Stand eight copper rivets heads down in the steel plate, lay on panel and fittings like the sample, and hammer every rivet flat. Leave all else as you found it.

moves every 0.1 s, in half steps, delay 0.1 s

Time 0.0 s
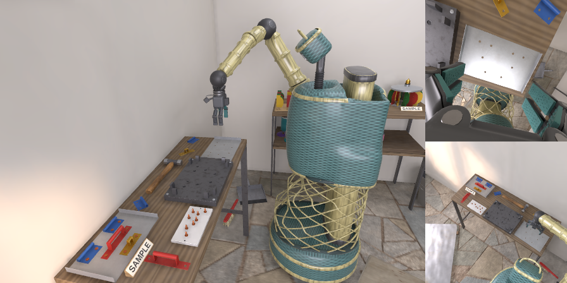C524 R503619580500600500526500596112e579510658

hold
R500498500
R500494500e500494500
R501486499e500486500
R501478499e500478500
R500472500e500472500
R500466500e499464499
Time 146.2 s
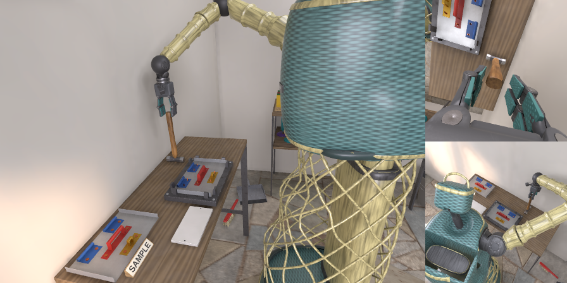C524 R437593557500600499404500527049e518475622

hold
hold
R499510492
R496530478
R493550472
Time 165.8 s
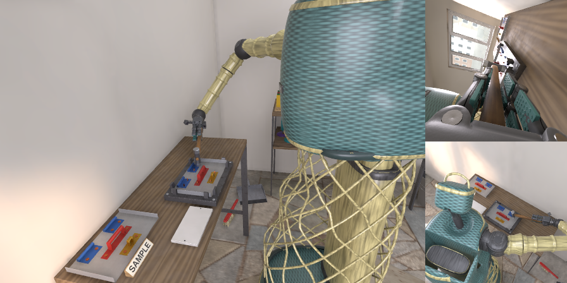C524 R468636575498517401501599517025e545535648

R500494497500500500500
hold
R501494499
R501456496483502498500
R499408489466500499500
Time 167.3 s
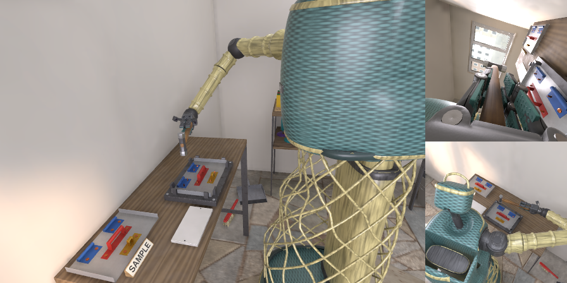C524 R458611540498495400500600495025e535533644

R501668517e450512472
R498510493496500499500e497512497
R503428484482502500500e528490517
R502390480476500500500e537478522
R499380486472500502500
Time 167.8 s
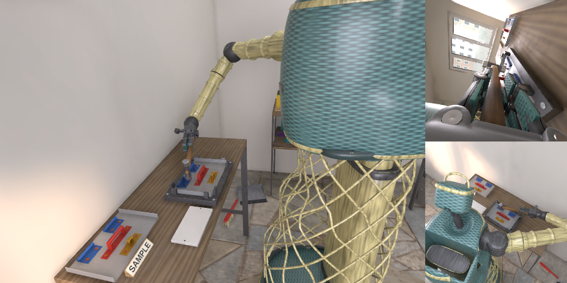C524 R458633541498513401501599513025e529537640

R499390492466500502500
R501426499473500500500
R501472501
R501600511528500498500
R502732525572500497500
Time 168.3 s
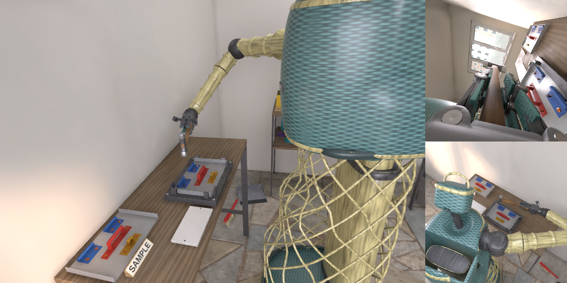C524 R458612540498496400500600496025e535533644

R501672517
R500510494496500499500
R505428483483502501500
R504390480477500501500
R499380486470500500500
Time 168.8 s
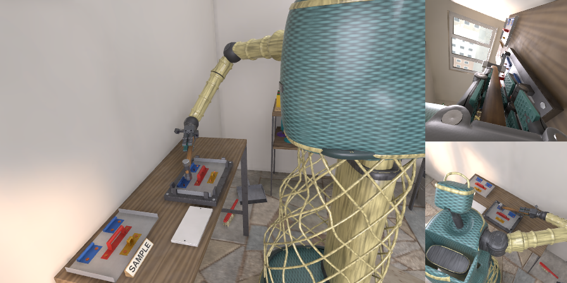C524 R458633541498513401501599513025e529537640

R497390492467500501500
R500426497473500500500
R501474501
R502600513528500498500e484508491
R502730525572500497500e444514469
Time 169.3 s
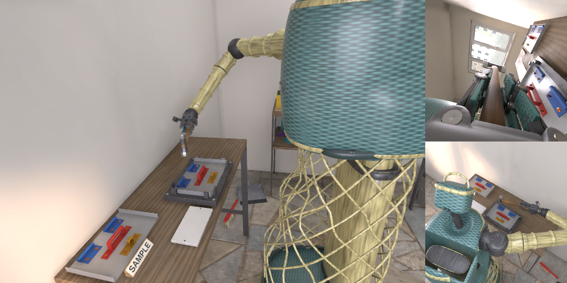C524 R458612540498496400500600496025e535533644

R503672518549500498500e452510473
R501512493494500500500e497512497
R503430484482502500500e528488517
R503392481477500499500e532472521
R500382484472500502500e535480521
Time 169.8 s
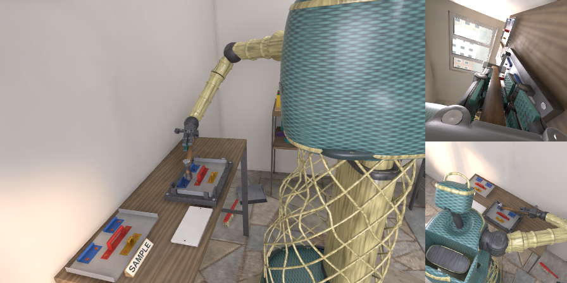C524 R458633542497512401501599512025e529537640

R498392490467500501500e531490517
R499424499473500500500e520498510
R500472503e506504502
R501602514527500500500e478506489
R503734524571498498500e437512466
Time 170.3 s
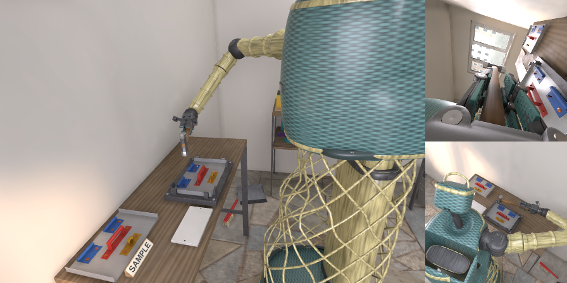C524 R458611540498496400500600496025e535533644

R502670515549498498500e450512472
R501516493497500497500e497510497
R505466488493502499500e521486513
R502474491e515476510
R500494497e506478505
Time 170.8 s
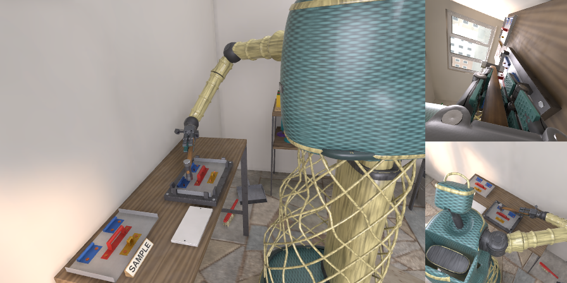C524 R458635542498515401501599515026e528537640

Re503488503
hold
hold
R494454498487502499500
R488406495472502499500
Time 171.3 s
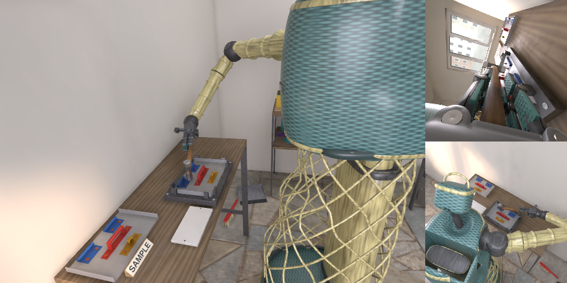C524 R458634541498517401500599517025e529536640

R487376494459500501500
R498394496459500501500
R500434497473500500500
R501492501493500499500
R501630511540500498500e471504485
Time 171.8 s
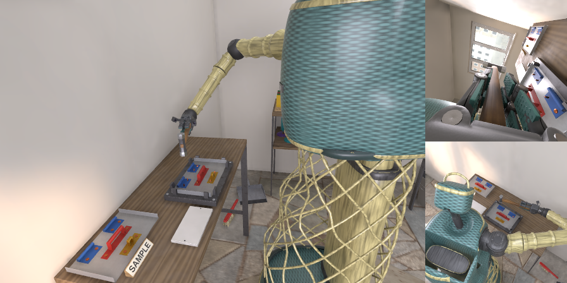C524 R456611541498494400500600494025e534534643

R501732523572500497500e441514467
R502640513538498499500e463514478
R504494493493500499500e506506502
R503416484480500501500e531480519
R503388484475500502500e532472521
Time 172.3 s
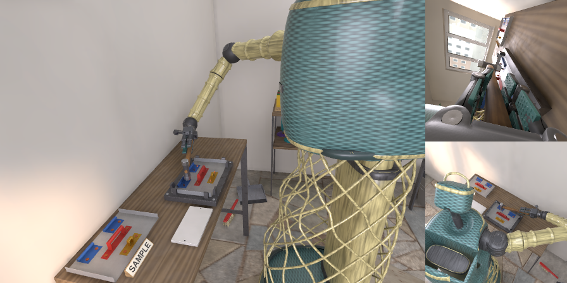C524 R456637543498516401501599516027e528538639

R499382489469500502500e535480521
R498392493465500501500e531492517
R499432499473500500500e520502510
R500492503493500499500e506504502
R502632513540498498500e469504483
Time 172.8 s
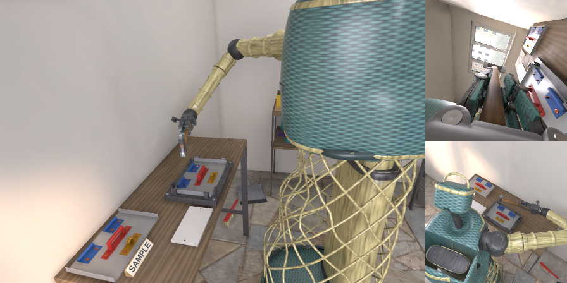C524 R456611540498494400500600494025e534534643

R503736521571498498500e434512463
R501644511538500499500e456516474
R502494491491500498500e506508502
R505414486479502500500e531482519
R503386484475500502500e538476523
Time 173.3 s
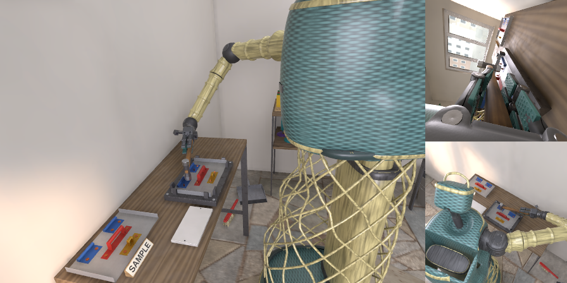C524 R456637543498516401501599516027e527538639

R498380487469500502500e535480521
R498394493466500499500e525488514
R499430499473500500500e520500510
R500492503492498501500e506504502
R501632514538500499500e469508483
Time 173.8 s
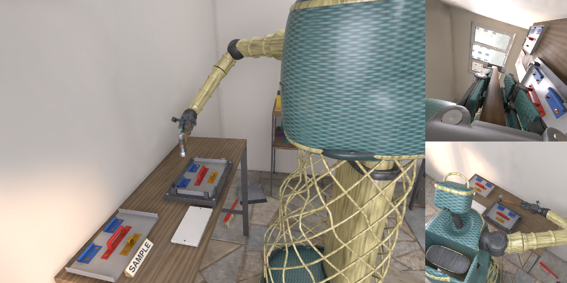C524 R456611540498494400501600494025e535534643

R501736523572500497500e435508464
R502642510538500499500e463510478
R504492493490500499500e506506502
R505416486479500500500e531482519
R502388483473500500500e532476521
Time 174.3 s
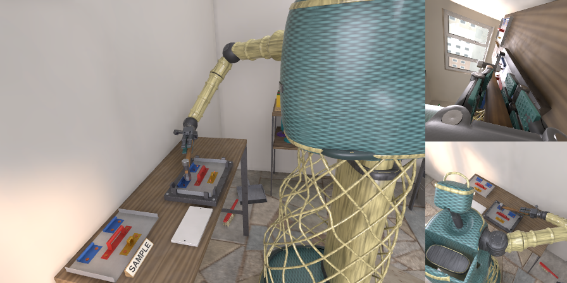C524 R456637543497516401501599516027e528538639

R498382487467500501500e534486519
R498394493465500501500e529496515
R500432500473498500500e520500510
R500492503492498501500e506504502
R499632513538500499500e469506483
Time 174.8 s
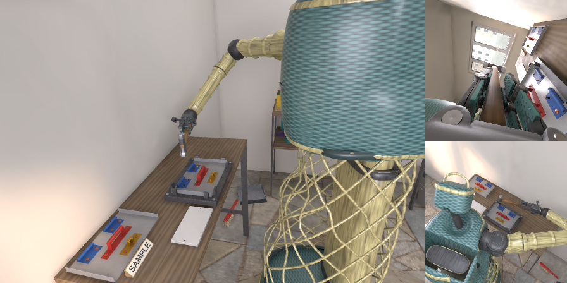C524 R456611540498494400500600494025e534534643

R501736523572500497500e437504466
R504640511538500496500e463510478
R504502493494500498500e504508501
R504464490496500502500e521482513
R502480494e507480507
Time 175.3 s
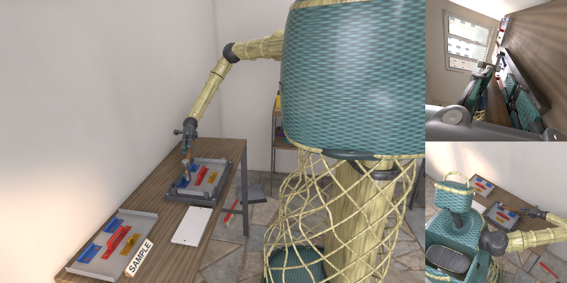C524 R456637543498516401502599516027e528538639

Re506480505
R499500499504500498500
Re504490504
Re506490505
Re506490505
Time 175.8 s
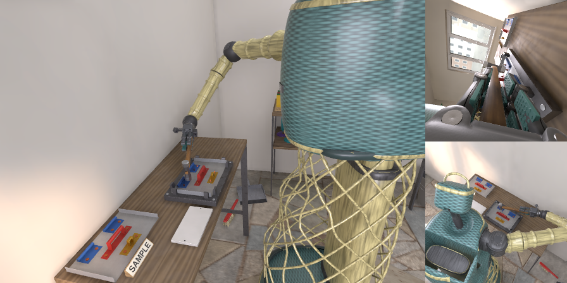C524 R456634542498517401501599517025e528536640

Re506490505
R499490499493500499500
R499454499484500500500
R497406497469500502500
R499384499458500503500
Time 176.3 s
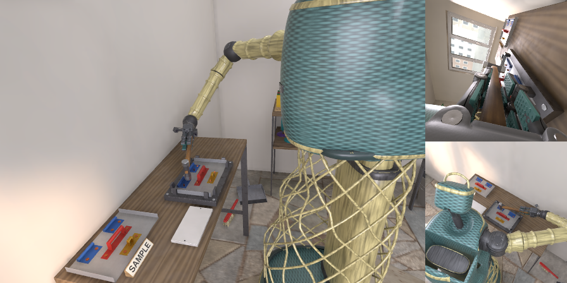C524 R456631542498515401502599515025e529535641

R501394499457500500500
R500432500472500499500
R500490500492500501500
R502634507541500499500
R502736515574500498500
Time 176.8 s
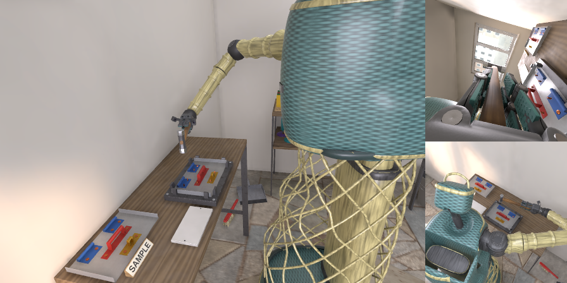C524 R456612542498493400501600493025e534534643

R502646510541500499500
R501496493491500498500
R503418487479500500500
R502388489473500500500
R499378492465500501500e541482523
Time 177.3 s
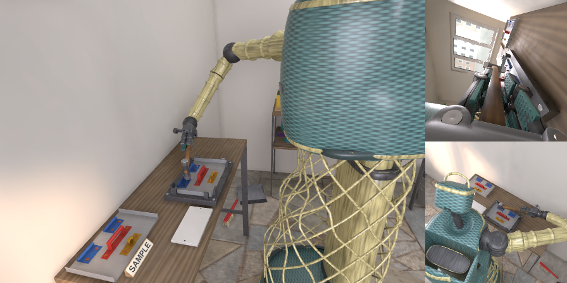C524 R456632543498511401501599511026e528537640

R498390496463500502500e532490518
R500430500473500500500e522498511
R500490503493500499500e506504502
R502632510538500499500e469502483
R502736515571498498500e434510463
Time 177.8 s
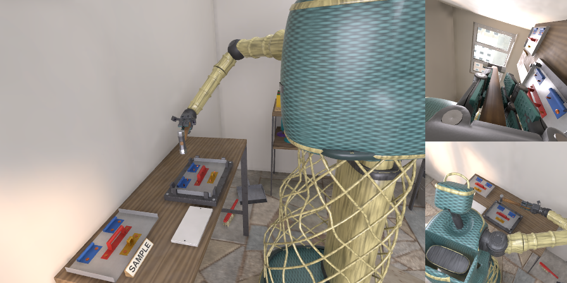C524 R456612542498494400501600494025e534534643

R502644507540498498500e462514477
R501500493491500498500e504506501
R503420487479502500500e531480519
R503390487473500500500e540474524
R498376490466500502500e541482523
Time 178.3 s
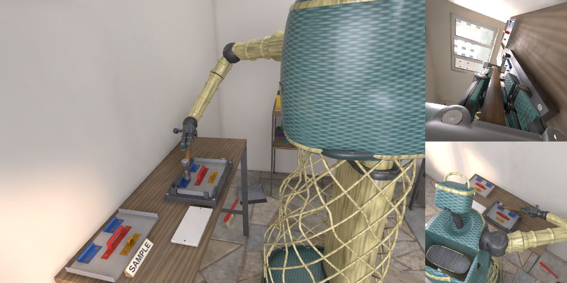C524 R456632543498511401501599511026e528537640

R498392496463500502500e531492517
R499430501473500500500e520500510
R500492503493498499500e506504502
R502632510538498499500e469504483
R502736515571500498500e434512463
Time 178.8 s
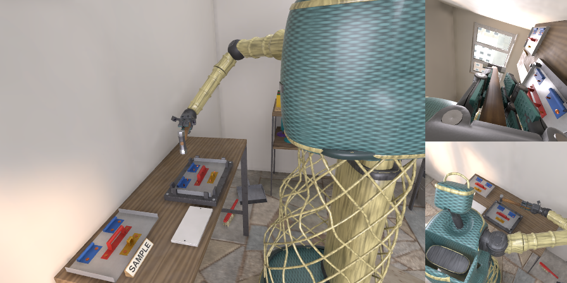C524 R456612543498494400500600494025e534534643

R502646507540500498500e462512477
R502502494494500498500e504508501
R504458493490502499500e521488513
R503476497e513484509
R498490496e504484504
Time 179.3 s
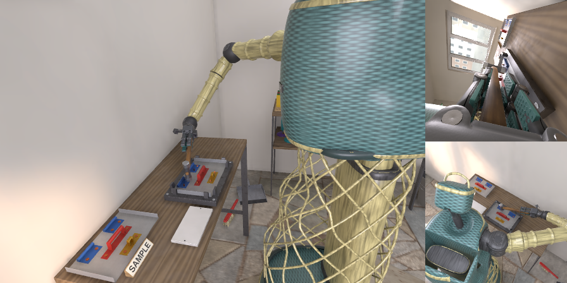C524 R456636544498516401501599516025e528537640

R497494497497498500500e501492501
Re506500502
Re507502504
Re506502502
Re506502502
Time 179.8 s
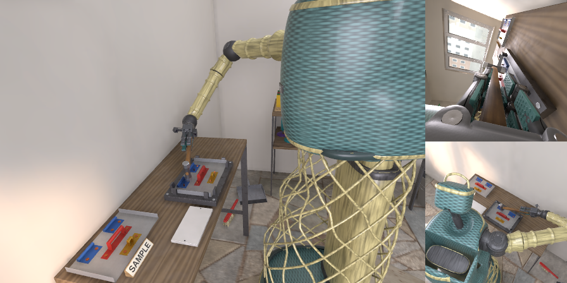C524 R456635543498519402501598519025e528535640

R500490497493500499500e506502502
R501448493479500500500e522500511
R505402491462500501500e531498517
R527398500457498500500e550502525
R556428515470500500500e569494534
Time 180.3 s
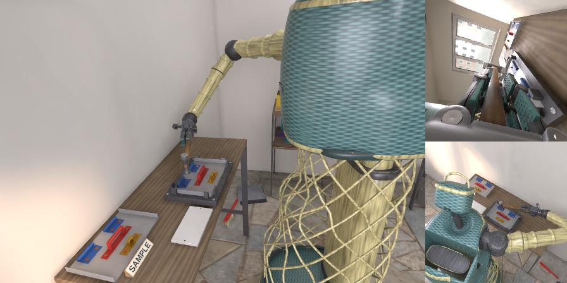C524 R456625542498508400501600508025e531534642

R594450532479500500500e599490545
R619460541482500500500e621492548
R620472539484498500500
R597482532487500499500
R555488516487500499500
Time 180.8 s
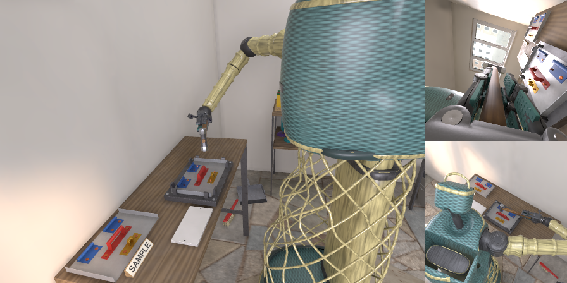C524 R480612551498494400500600494025e556532652

R519510506496502499500
R502626507537500498500
R501734520574500498500
R501650514544498499500
R502500494491500498500
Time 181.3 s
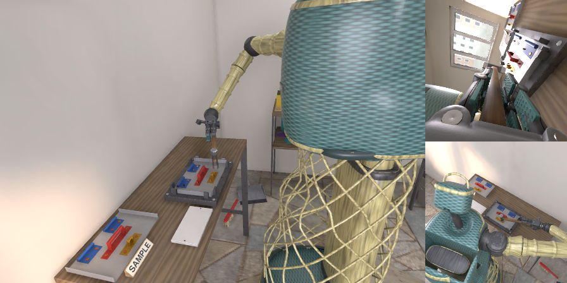C524 R487635555498522402500598522028e557533652

R503420484479502500500
R503390484475500502500
R498378490467500501500
R498390496465500501500
R497426500473500500500
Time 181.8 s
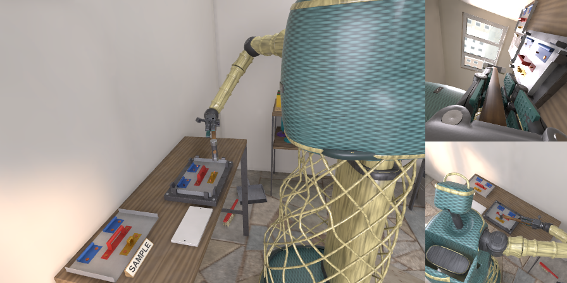C524 R488620553498501400501600501025e560532653

R500480503489500501500
R502610510531500498500e480510496
R503732518572500497500
R502666513
R501512493496500499500
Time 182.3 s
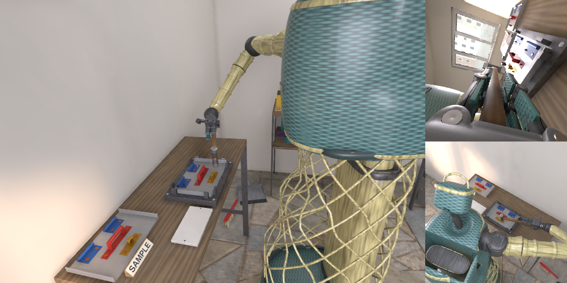C524 R487635555498521402501598521028e558533652

R503426484482502500500
R503388481473500500500
R499378489467500501500
R497388495465500501500
R500422500472500499500
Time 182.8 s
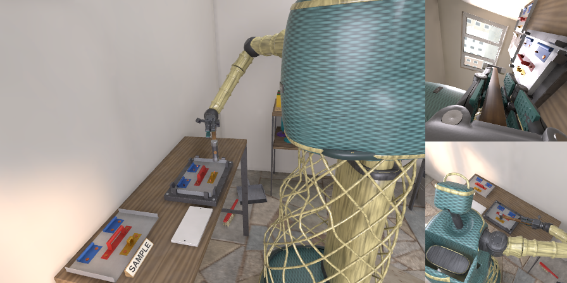C524 R487620553498502400501600502025e560533653

R500472503
R501596508527500500500
R503726518571500498500e441512485
R502678515554500497500e452512487
R503522497497500497500e491508498
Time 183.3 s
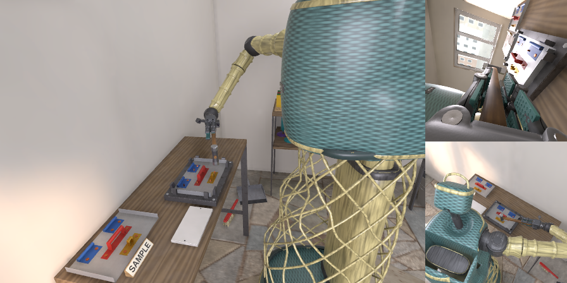C524 R487634555498521402500598521027e558533652

R502434486479502500500e530488511
R503392481473500500500e545478516
R501380487469500502500e546482514
R498384493463500502500
R499416499467500501500
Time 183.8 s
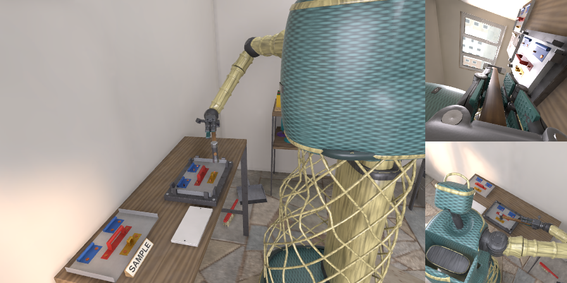C524 R487621553498503400501600503025e561533653

R499462501
R501584508523500499500
R504720517569498497500
R502690515556498497500e440512484
R500530497500500497500e489506498
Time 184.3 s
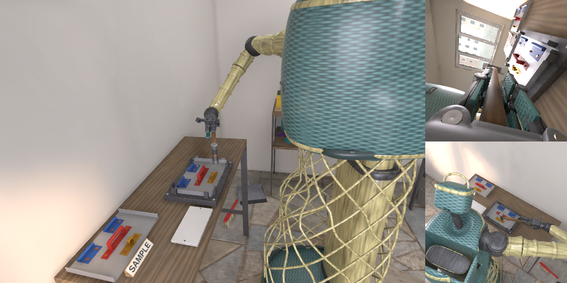C524 R487633555498521402501598521026e558532652

R504468493499502499500e530486511
R505466491504500501500e526480510
Re519484506
hold
hold
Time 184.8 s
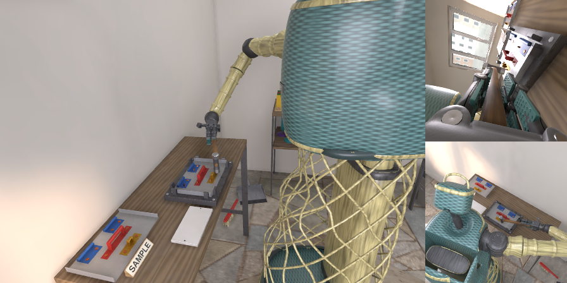C524 R488634554497516401501599516025e557534652

R497472497493500499500
R493426493476500500500
R490386491460500502500
R497386495455500500500
R500416497466500499500
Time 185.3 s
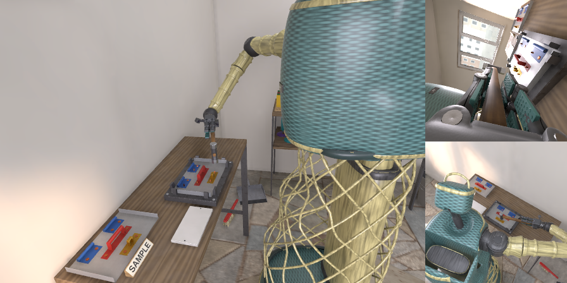C524 R486622554498504400501600504025e560533653

R500456500
R500568506518500500500
R502708515565500499500e450510488
R502700515561500498500e442516484
R503548500505500497500e483508495
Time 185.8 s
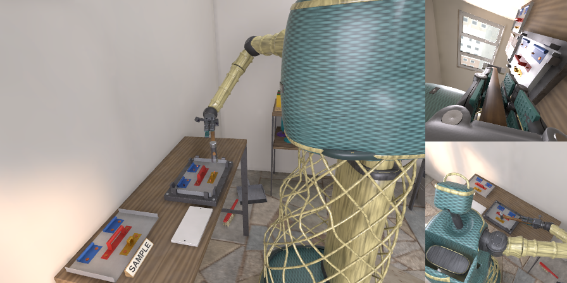C524 R486632555498519402500598519025e558533653

R504448490487500499500e530488511
R503396481479500500500
R502382486472500502500
R498382493465500501500
R499408499467500501500
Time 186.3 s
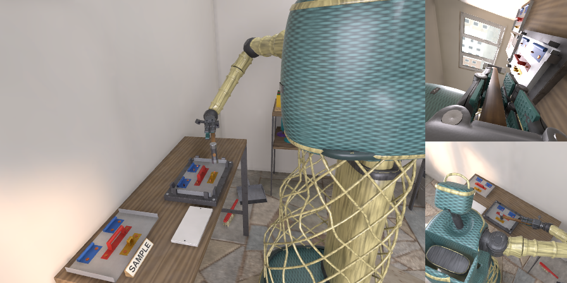C524 R486623554498504400501600504025e560534653

R499450501479500500500
R500552506514500499500
R504696514561500498500
R502712515564500498500e440512484
R501566501510498498500e474510493
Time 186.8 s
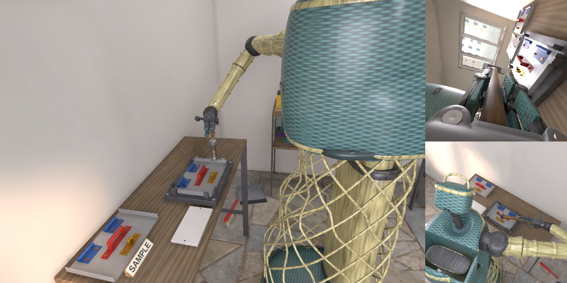C524 R486630555497517402501599517025e559532653

R502458491490500499500e529494510
R502398483480500501500
R503382487472500502500
R499382492465500501500
R498408496467500501500
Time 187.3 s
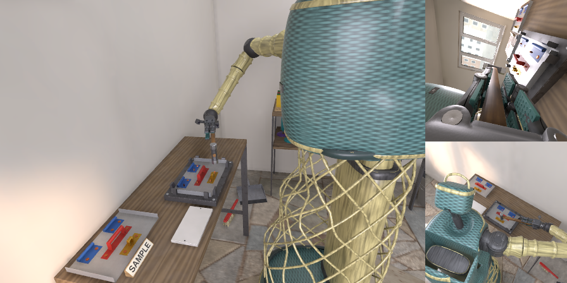C524 R487623554498504400501600504025e560534653

R499446499479500500500
R500538506507500498500
R502682515555500498500
R503718518566500497500
R500584503518500497500e470508492
